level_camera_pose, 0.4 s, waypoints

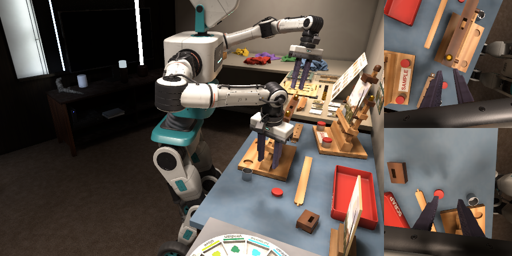R 258 518 817, 8 98 17, -70 -7 71, 45. L 459 366 1183, -15 98 -14, -99 -16 -6, 26. Base. Camera 669, 0 43 90, 100 1 0
R564629454508598517430493571045 L615591546485598486401484494026 B500500500

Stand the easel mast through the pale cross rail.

R596648459518593533413499549052 L616607579494600495400494494026
